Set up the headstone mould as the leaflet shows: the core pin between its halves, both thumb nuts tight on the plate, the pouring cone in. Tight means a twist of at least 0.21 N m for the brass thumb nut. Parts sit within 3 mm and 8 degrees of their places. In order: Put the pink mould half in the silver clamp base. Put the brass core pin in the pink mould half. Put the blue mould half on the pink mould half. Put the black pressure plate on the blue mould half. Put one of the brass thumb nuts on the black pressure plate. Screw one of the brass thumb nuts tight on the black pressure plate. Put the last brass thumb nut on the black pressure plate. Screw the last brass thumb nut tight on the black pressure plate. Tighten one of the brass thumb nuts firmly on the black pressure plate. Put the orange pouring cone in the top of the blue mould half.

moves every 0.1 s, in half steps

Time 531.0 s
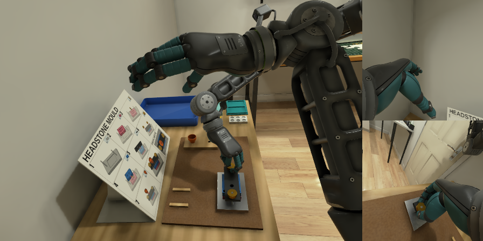C532 R524636385500600501555501417020t514529624i524564625m506564625r490542557e582560445 L487535337422557527561557556096t515512623i521394624m504394625r487393622e555584272

R499498502499590502500
R499498502500580500500
R499498502499566502500
R499498502499540502500
hold
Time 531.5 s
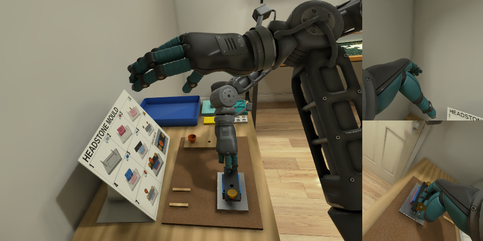C532 R524636386500600500486500401020t514529624i525564626m506564625r490543556e596559454 L487535337422557527561557556096t515512623i521394624m504394625r487393622e555584272

hold
hold
R499498502502512501500t504520494i497487496m500490497r500500501
R499500502502526501500t505531487i496481493m499485493
R499500502500548500500t505533485i496480492m499484492e521484518
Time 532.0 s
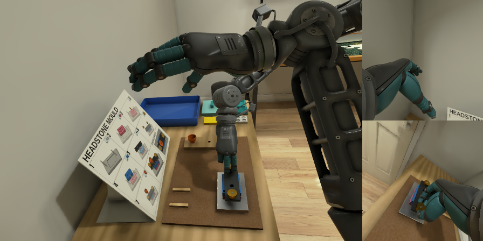C532 R523636385500600500476500403018t515530624i524563626m506563625r490543557e597558455 L487535337422557526560557556096t515512623i521394624m504394625r487393622e555583272

R499500502500568500500t505534485i496479492m499484493r500500499e534490518
R500500500500576500500e550516508
R500500500499576502500e560544493
R500502500500576500500e564564480
R502502501500580500500e557568470
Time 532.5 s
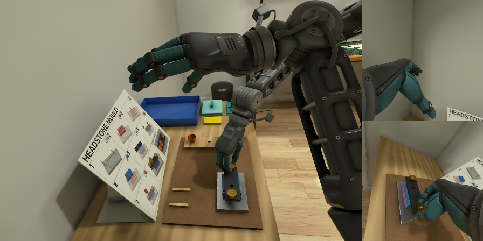C532 R524636385500600500422500438017t513530624i523563626m505562625r490543556e610565456 L487535337422557526561557556096t515512623i521394624m504394625r487393622e555584272

R502504501502584501500
R500504500502578501500
R502502501500564500500
R500502503500550500500
R500504503501538498500
